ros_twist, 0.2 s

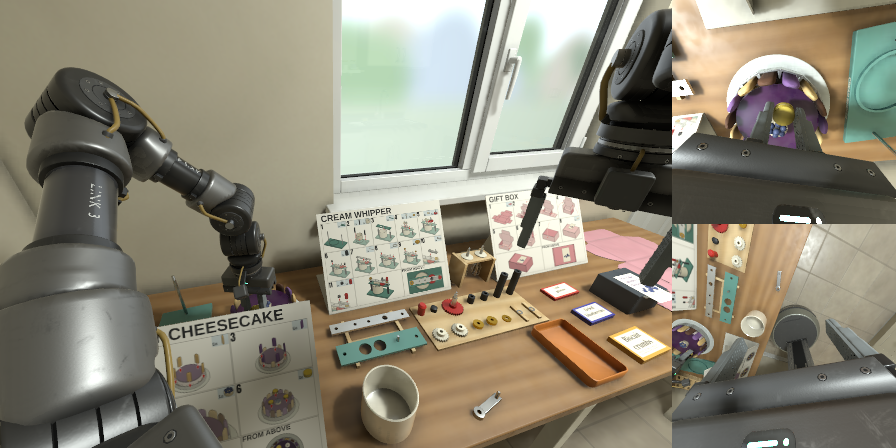R 527 1 1168, 0 0 -100, 0 -100 0, 110. L 363 525 853, 0 0 -100, -57 82 0, 29. Base. Camera 120 59 1358, 67 57 -47, 64 -77 0

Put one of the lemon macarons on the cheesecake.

right_twist: {linear: {x: 0.000, y: 0.000, z: 0.000}, angular: {x: 0.00, y: 0.00, z: 0.00}}
right_gripper: {position: 0.110}
left_twist: {linear: {x: -0.006, y: 0.001, z: -0.041}, angular: {x: 0.00, y: 0.00, z: 0.00}}
left_gripper: {position: 0.026}
cmd_vel: {linear: {x: 0.000, y: 0.000}, angular: {z: 0.00}}
